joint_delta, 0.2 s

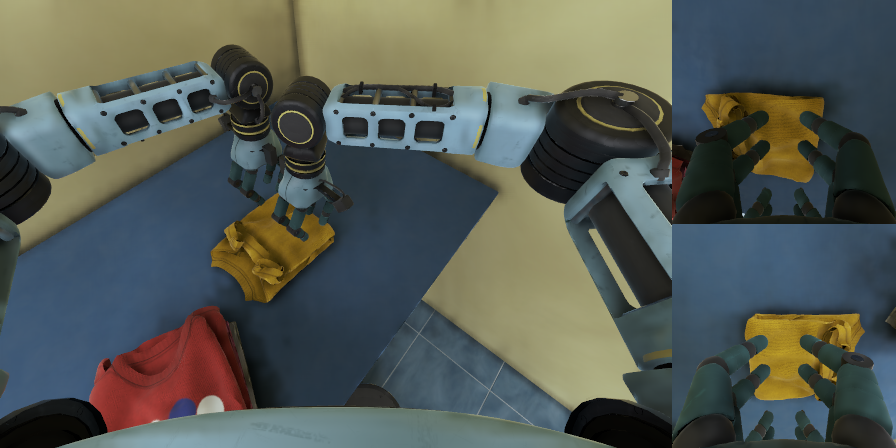R joints 92 9 -96 86 97 -81 -61, 427 55 93, -7 7 -100, -74 66 9, 32, tips 18 -24 131, 19 24 131, -19 24 131, -19 -24 131. L joints 89 32 -93 85 -90 92 12, 509 146 92, -7 6 -100, 74 -66 -9, 31, tips 18 24 131, 19 -24 131, -19 -24 131, -19 24 131. Torso joints 649. Base. Head 0 56. Camera 126 1 536, 56 0 -83, 0 -100 0

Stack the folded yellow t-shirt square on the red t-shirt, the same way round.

R485522503480505503456501t500500500i500499500m500500500r500500500 L495443494426497506483501t500500500i500499500m500500500r500500500 B500500500
